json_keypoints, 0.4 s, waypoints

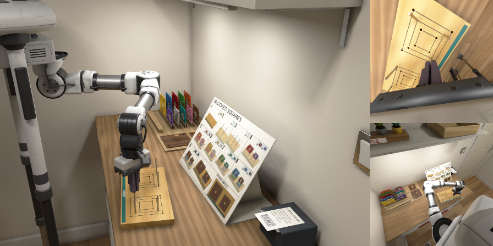R 347 -469 71, 0 1 -100, -96 -28 0, 3. Base. Camera -34 -1385 702, 49 78 -38, 85 -53 0
{"arm": {"points": [347.3, -470.0, 190.7, 358.3, -465.7, 70.7, 336.0, -472.0, 70.7]}, "base": [0.0, 0.0, 0.000]}

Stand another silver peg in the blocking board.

{"arm": {"points": [347.3, -469.9, 187.1, 356.8, -466.1, 67.1, 337.4, -471.7, 67.1]}, "base": [-0.3, 0.0, 0.000]}
